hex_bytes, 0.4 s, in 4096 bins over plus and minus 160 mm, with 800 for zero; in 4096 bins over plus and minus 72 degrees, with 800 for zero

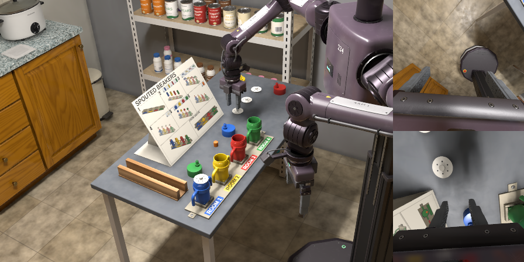R 76 1092 1724, 0 100 0, 74 0 -67, 40. L 201 884 924, 0 100 0, -12 0 99, 110. Base. Camera 1183, -5 58 82, 100 8 0

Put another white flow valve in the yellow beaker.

AFE67190B7F87FA851A327FE8077FE800800800000800800800
